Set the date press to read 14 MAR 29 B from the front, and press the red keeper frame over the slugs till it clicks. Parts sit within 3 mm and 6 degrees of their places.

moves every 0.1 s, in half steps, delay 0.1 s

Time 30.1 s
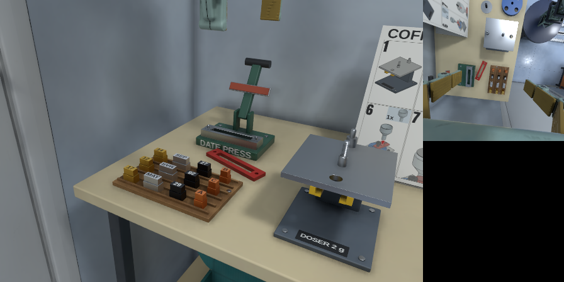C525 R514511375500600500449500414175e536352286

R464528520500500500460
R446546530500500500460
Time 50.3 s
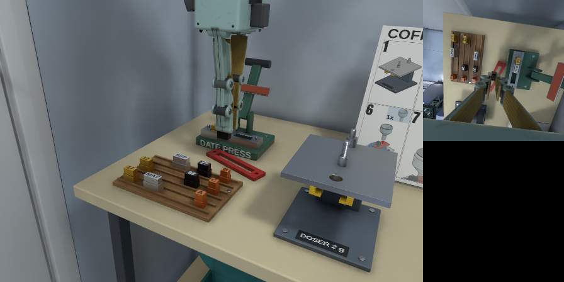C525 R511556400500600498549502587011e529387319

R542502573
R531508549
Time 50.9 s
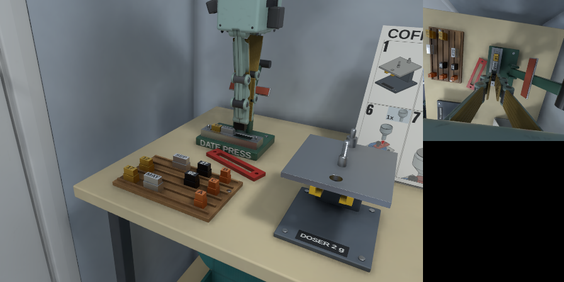C525 R519558414500600499549500587011e535396326

hold
R499510502
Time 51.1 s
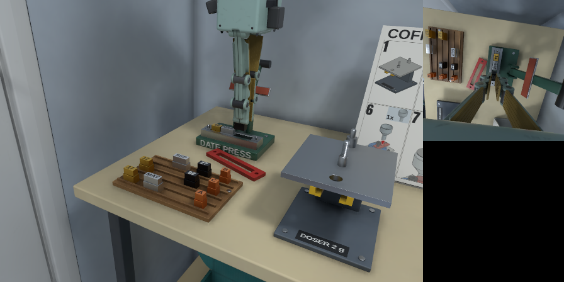C525 R519558414500600500549500587011e535396326

R499518502
R499524502
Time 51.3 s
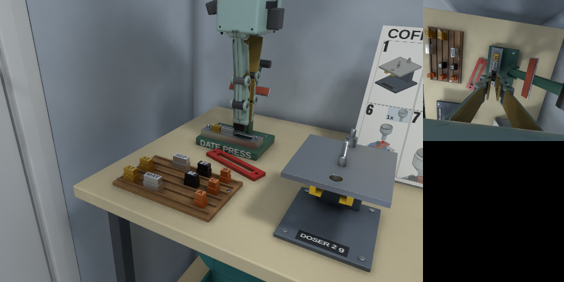C525 R519559414500600499549500587011e535396326

R500520500
R500518500
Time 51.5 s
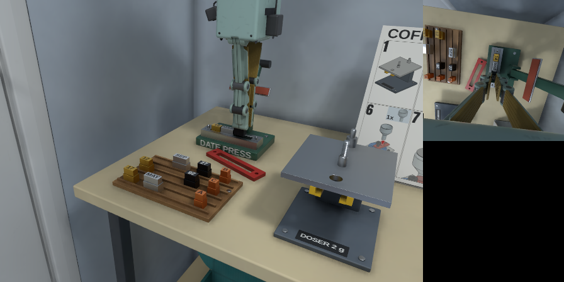C525 R519562414500600499549501587011e535399328

R500518500
R498516499
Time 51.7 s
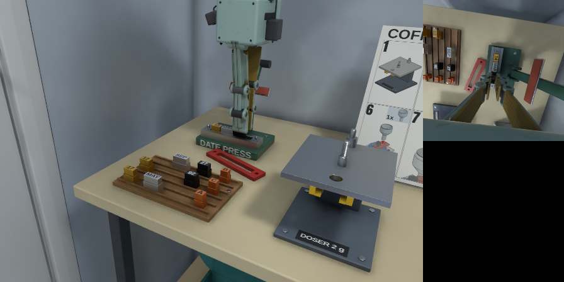C525 R519564414500600499549500587011e535400328

R497514501
hold
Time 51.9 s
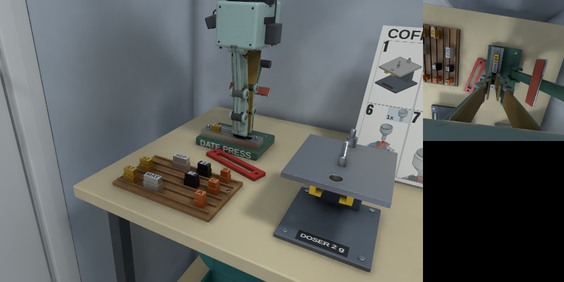C525 R519565414500600499549500587011e534401329

hold
hold
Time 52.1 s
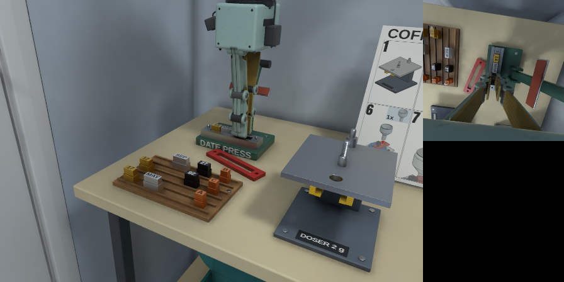C525 R519565414500600499549500587011e534401329

R500502500502502501513
hold
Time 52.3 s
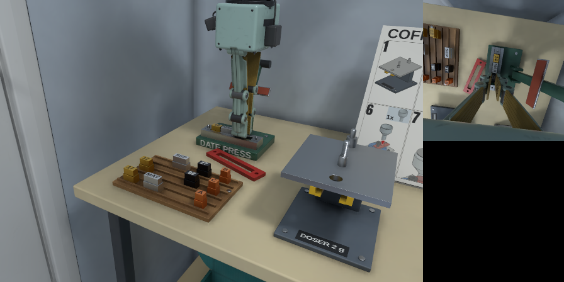C525 R519565414500600500550500587011e534401329

R500502500500500500500
hold
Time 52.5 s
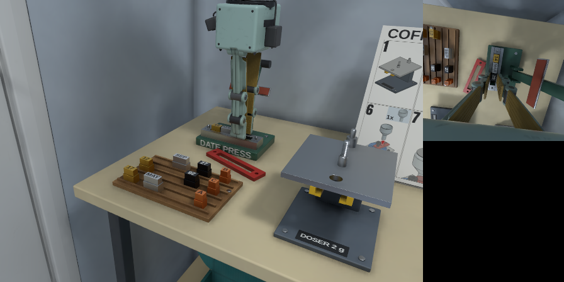C525 R519566414500600500550500587024e534401329

R500496500
R500484500
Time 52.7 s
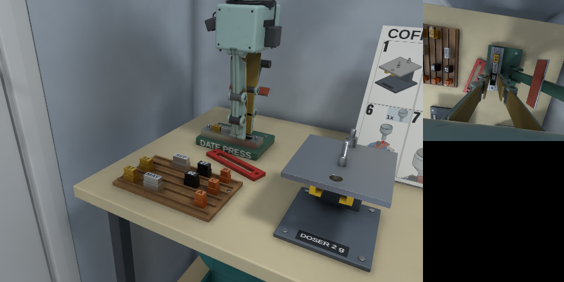C525 R519566414500600500550500587024e534401329

R499472494
R493472472
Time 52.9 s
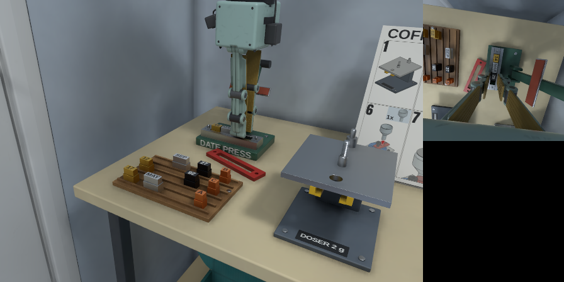C525 R519563414500600500550500587024e535399328

R489480446
R484490420
